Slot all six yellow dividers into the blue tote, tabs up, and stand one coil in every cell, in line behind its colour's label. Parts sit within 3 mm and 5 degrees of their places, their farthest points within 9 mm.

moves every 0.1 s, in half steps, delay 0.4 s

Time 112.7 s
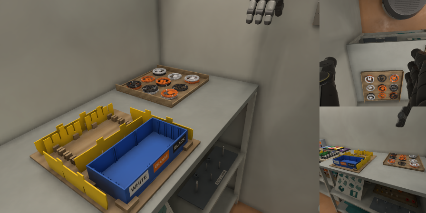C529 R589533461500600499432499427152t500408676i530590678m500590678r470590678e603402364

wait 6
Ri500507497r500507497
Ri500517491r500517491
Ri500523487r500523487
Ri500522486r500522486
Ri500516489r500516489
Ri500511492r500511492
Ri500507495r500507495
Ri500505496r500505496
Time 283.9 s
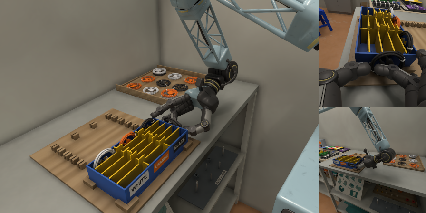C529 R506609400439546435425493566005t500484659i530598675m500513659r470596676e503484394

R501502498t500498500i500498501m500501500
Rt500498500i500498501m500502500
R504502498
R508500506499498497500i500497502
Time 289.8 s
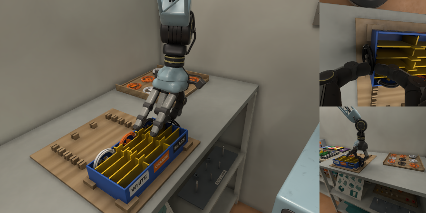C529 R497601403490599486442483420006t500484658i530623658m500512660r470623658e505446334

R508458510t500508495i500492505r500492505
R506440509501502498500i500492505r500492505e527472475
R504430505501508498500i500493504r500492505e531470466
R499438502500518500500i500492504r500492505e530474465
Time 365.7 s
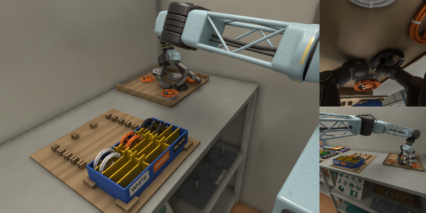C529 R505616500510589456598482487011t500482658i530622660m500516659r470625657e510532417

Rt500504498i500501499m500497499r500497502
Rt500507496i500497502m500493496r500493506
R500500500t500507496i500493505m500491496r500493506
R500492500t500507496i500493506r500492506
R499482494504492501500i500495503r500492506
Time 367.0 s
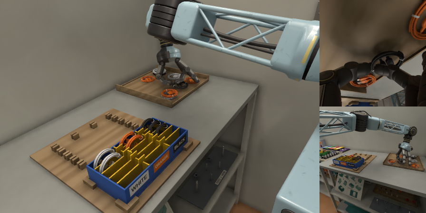C529 R505611497515594469599486505005t500484658i530606671m500513659r470606670e496522403

R501478452518462505500i500496502r500498501
R504480449517462507500i500496501e460452404
R502482445517462507500i500496501
R502482445518464510500
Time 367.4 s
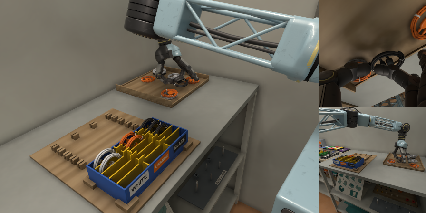C529 R505606491519597486595486529005t500484658i530600674m500513659r470599675e485514385

R503484443516464509500
R505484440515464510500e494434421
R503486436514464512500e503432426
R504488435512464514500e511426435
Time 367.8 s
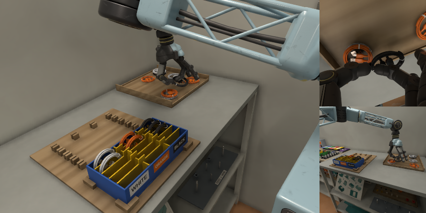C529 R505602481514599502585486551005t500484658i530595676m500513659r470598675e478503367

R505488433511464515500e520422446
R505490433510464514500
R506492431510464514500
R505492433509462516500
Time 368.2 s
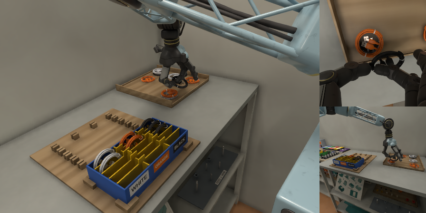C529 R506600469503599515570487570005t500484658i530594676m500513659r470598675e479488352

R505492433507462517500e540430481
R505494433505464518500
R504498432505464518500
R505498433504462519500
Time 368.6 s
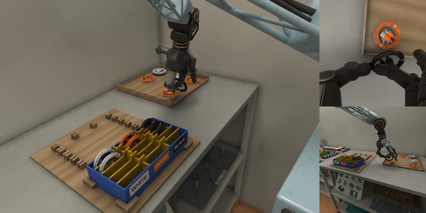C529 R507598456488597522552487585005t500484658i530594676m500513659r470598675e486472344

R505498433504462519500e531466512
R504500435502462518500
R503502436500462517500
R502502441499462519500
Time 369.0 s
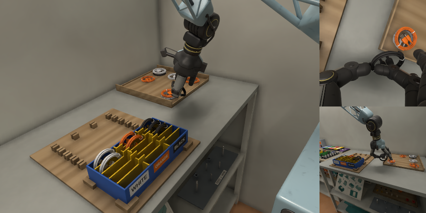C529 R507597442470593521530488595005t500484658i530594676m500513659r470598675e493460343

R503504446496464519500
R500506447494462520500e513506555
R502508448494462520500e508514559
R501510450494462520500
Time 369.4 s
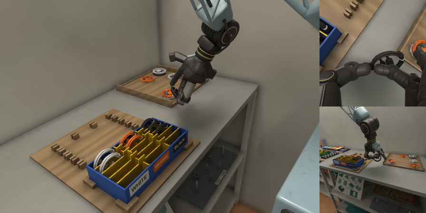C529 R507596429454588513505488599005t500484658i530594676m500513659r470598675e498456347

R501510452492462519500
R501512457490462518500
R499514463490462518500e500536563
R497516469489462516500e495542563
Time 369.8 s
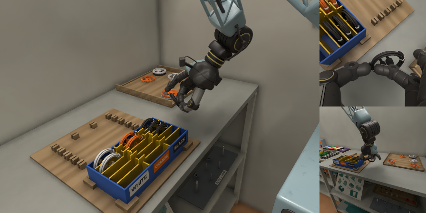C529 R507597417441581498481489598005t500484658i530594676m500513659r470598675e500457357

R497518473487462515500e495546563
R497518476486462517500e497548561
R496520478486462517500
R496520481488464514500
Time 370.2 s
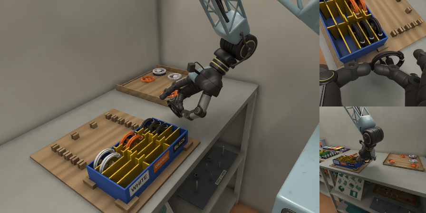C529 R507600408435573478458490590005t500484658i530594676m500513659r470598675e501463368

R497524483490470510500
R499524487493480507500
R500522493
R500514500499498502500t500506497m500490494r500499500
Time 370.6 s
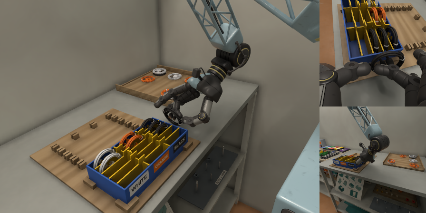C529 R506603402436562455437491577005t500484658i530594676m500513659r470598675e500472379

R500506500t500504499i500500501m500493496
R500502500t500503499i500501500m500494497
Ri500502500
Ri500502499
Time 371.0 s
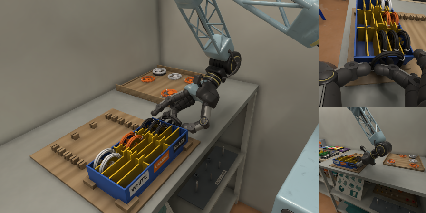C529 R505607400440558445429491569005t500484658i530594676m500513659r470598676e499477384

Ri500502499
hold
R500502500
R500504500e493508500
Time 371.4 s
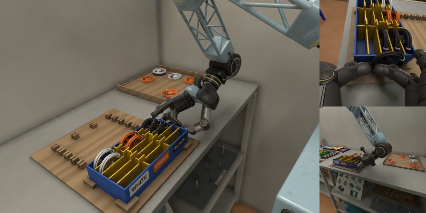C529 R505608400439558445429491569005t500484659i530596675m500513659r470597676e499478384

R500506500
R500508500
R500510500t500502499m500496498r500501499
R500508500t500501499m500499499r500501500
Rt500499500m500501500r500500501
Rr500499500
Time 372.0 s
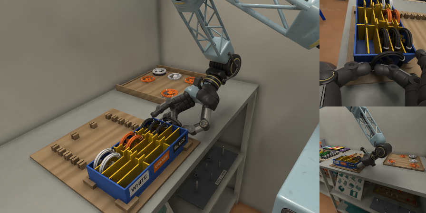C529 R505609400439558445429491569005t500484659i530597675m500513659r470597676e498479384

Rt500499500m500502500
Rt500498500
Rr500501500
R501502498t500497500i500498501m500502500
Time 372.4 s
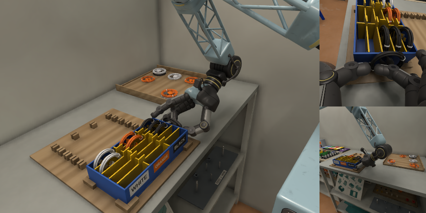C529 R505610400439557446429490570006t500484659i530598674m500513659r470598676e499480385

R504502498
R509500504499498497500i500497501
R514498512501494498500i500497502
R512494518507488500500i500496502
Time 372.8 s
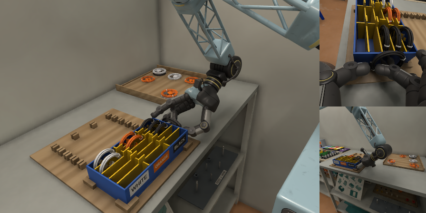C529 R505610400438557446429490570009t500482659i530598674m500514659r470597675e499480385

R507490517510484502500i500510495r500510494
R504484512517476504500i500517491m500501501r500516490e495486479
R502482508521470505500i500523486r500520487e491480467
R498480506524468504500r500518488e491474460
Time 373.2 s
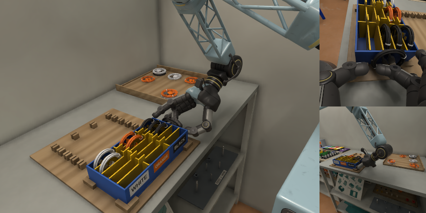C529 R507610402440558445427489568012t500480659i530597675m500516659r470597676e499480386

R495478504525468505500t500500499r500513491e494470459
R494478505525466505500i500506495r500507494e495470458
R492478504523466506500i500505495r500503497e495470458
R491480503523466506500r500503497e496470456
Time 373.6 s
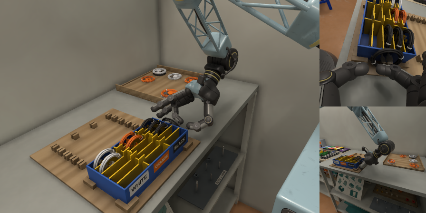C529 R508607404448563442417479552013t500480659i530615665m500517660r470614665e498476381

R489478502524468507500i500503497r500503497e498468454
R486480500525468505500i500505496
R487480498524468504500i500505496r500503497
R487482498524466504500i500505496r500503497
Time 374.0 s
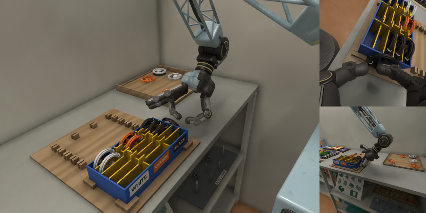C529 R507602405458571443409469527013t500480658i530621660m500517660r470620661e498470372

R486482500524466507500i500501499r500503497e502470448
R484482499524468507500e502472448
R485484497524468504500r500503497e505472447
R486486495524468504500r500503497e507470449
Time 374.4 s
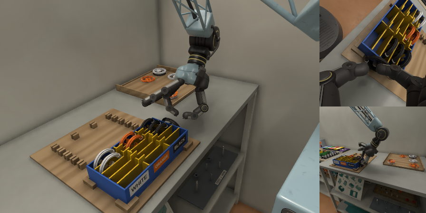C529 R505599405468579447407462500013t500480658i530624658m500517660r470620662e498463363

R486488495524466507500r500503497e508472450
R487488494524466507500e511472449
R489490495525468505500r500505496e513472450
R490492493525468505500e514472451
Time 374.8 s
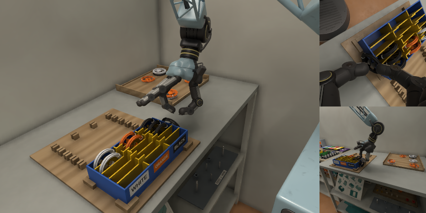C529 R502595405476586455412461472013t500480658i530624657m500517660r470617663e499457352

R489492495525468505500e515472454
R490496493523468506500r500505496e515476457
R493496493521472505500r500505495
R496498495517478504500r500504496
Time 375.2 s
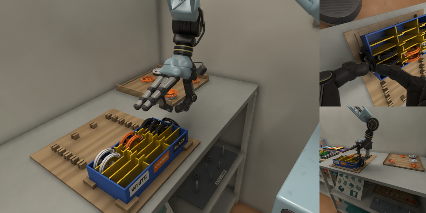C529 R500594404481592465424464446013t500480658i530624657m500517660r470617664e501451342

R497498498510486502500
R498500499504492501500
R498500499503498499500
hold
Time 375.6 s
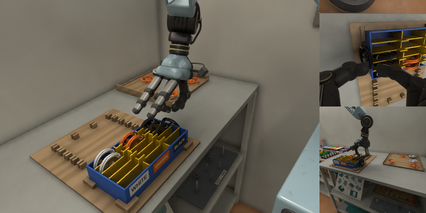C529 R498593403484596476439471426013t500480658i530624657m500517660r470623659e505447335

hold
hold
R499508502504500498500
R497514501506498495500
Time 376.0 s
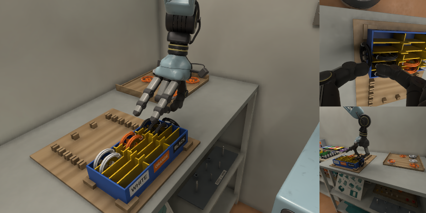C529 R498593403484596479443473422013t500480658i530624657m500517660r470625657e506446334

R494524498511498491500
R494528498511498491500e473522469
R497526498509500494500
R500522500
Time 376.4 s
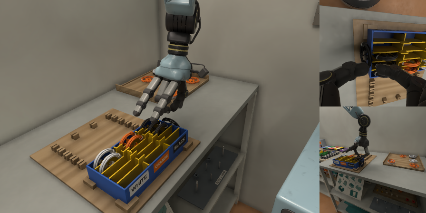C529 R498594403485597480442475422013t500480658i530624657m500517660r470625657e505447333

R502516501
R502510501
hold
hold
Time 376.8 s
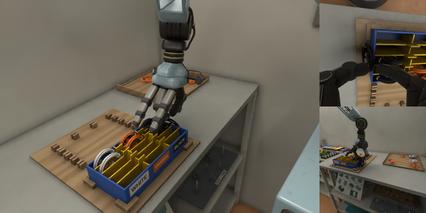C529 R497599403490599486442483420013t500480658i530624657m500517660r470625657e500450329

R500500500
hold
hold
Rt500503500m500497500
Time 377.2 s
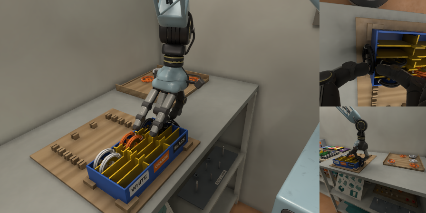C529 R497601403490599486442483420013t500480658i530624657m500517660r470625657e500451330

Rt500505500m500495500
hold
Rt500504500m500495500
Rt500500499m500498499
Rt500501498i500497502m500495497r500496503
R502496501501500498500i500495504r500494505
R503490502t500503499i500494505m500495498r500494505
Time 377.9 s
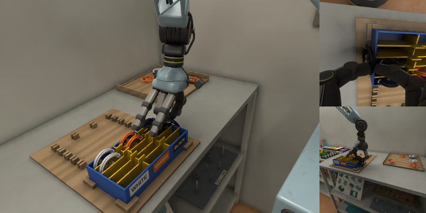C529 R497601403490599486442483420006t500484658i530624657m500514660r470625657e500451330

R505474506i500493505m500495498r500495504
R509454508t500504499i500492506m500495498r500494505e521476483
R507438507502504501500t500505498i500492506m500494497r500493505e528470473
R503432502502510501500i500493505m500493496r500493505e532466468
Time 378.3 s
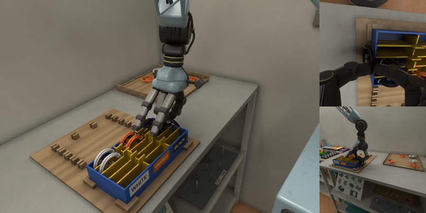C529 R497600403491599487442484420005t500484657i530621660m500512660r470621660e500450329

R503440499500518500500t500506497i500492505m500491496r500492505e531470470
R502456497500528500500i500493504m500491495r500492505e522480472
R501470491499536502500i500493504m500490495r500492505e514490469
R499476487499540502500t500507496i500493504m500489494r500493504
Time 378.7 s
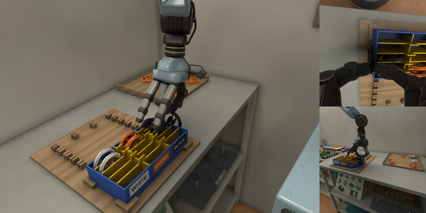C529 R498590404490599488441484421004t500484658i530612667m500512660r470614665e506445325

R500480486499542502500t500508496i500493504m500488494r500492504
R499482484499542502500i500494503r500493504
R499484480499542502500e509494460
R499484477499540502500i500496502m500488493r500496502e508498454
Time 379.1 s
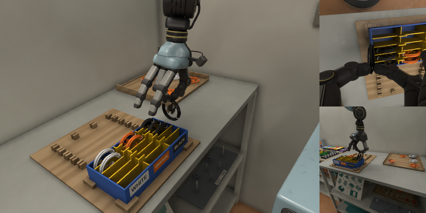C529 R498582403487599490426483435004t500484658i530604672m500512660r470605671e510441319

R499486477499540502500e507500451
R500488476499540502500e509500452
R500490476499540502500e505502450
R498492474499540502500e502506448
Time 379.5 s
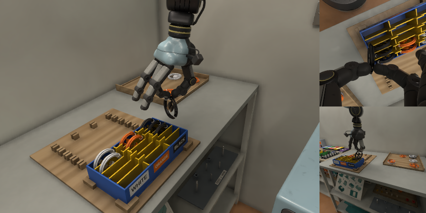C529 R498578400483598494410482460004t500485658i530597675m500512661r470597675e512440311

R498494474499540502500
R497496476499542502500
R499498477502542501500
R499500480502540501500e494522445
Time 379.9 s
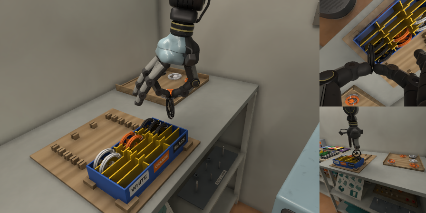C529 R498576395481598499403481487004t500485658i530595676m500512661r470595676e513440301

R499502480499540502500e490526447
R500504483499540502500e489528453
R500506486499540502500e489528456
R499508487499540502500e485530458
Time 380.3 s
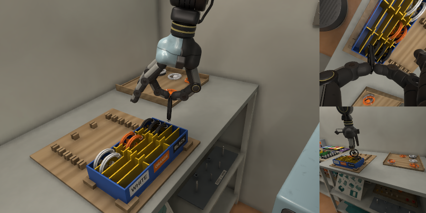C529 R498575391480598505403480516004t500485658i530595676m500512661r470595676e514443290

R498512492501536503500e484530467
R499520494501528503500
R501526496500518500500
R501528498500508500500
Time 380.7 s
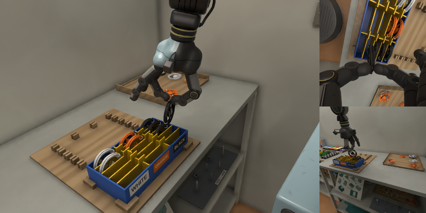C529 R498576387481598510412479543004t500485658i530595676m500512661r470595676e511449281

R500520500500502500500
hold
hold
R500500500
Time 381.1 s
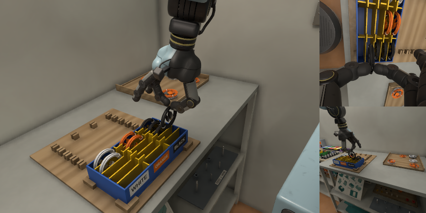C529 R497580386483598513421478558004t500485658i530595676m500512661r470595676e508453278

hold
R499502502
R494504505497500498500
R490510510495500494500
R492518511
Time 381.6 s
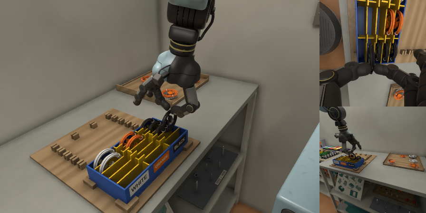C529 R497582386482598513422478558004t500485658i530595676m500512661r470595676e507453279

R495524507498500496500e475520514
R499532502e475520514
R499540502e474520516
R502546501e475520519
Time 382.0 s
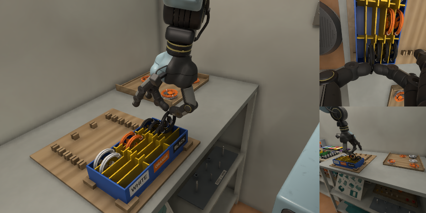C529 R496584388485598511421482559004t500485658i530595676m500512661r470595676e504455282

R503546499e475522519
R501540498e480520515
R500530500e484516513
R500520500e489512509
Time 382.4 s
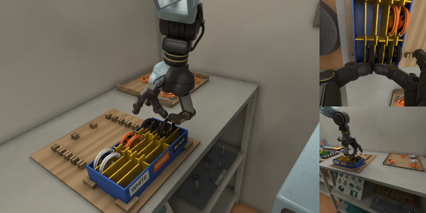C529 R496592388486599510421483559004t500485658i530595676m500512661r470595676e498460285

R500512500e493506507
Re498504503
hold
hold
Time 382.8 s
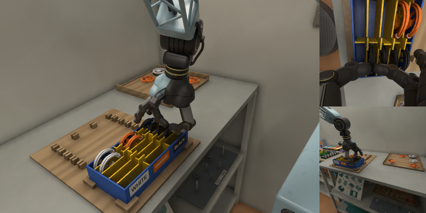C529 R496599388486599510421483559004t500485658i530595676m500512661r470595676e495463287

hold
Rt500506497m500490495
Rt500502499m500497499
Rt500499500m500500501
Rm500501500
Rt500498500
Rm500502500
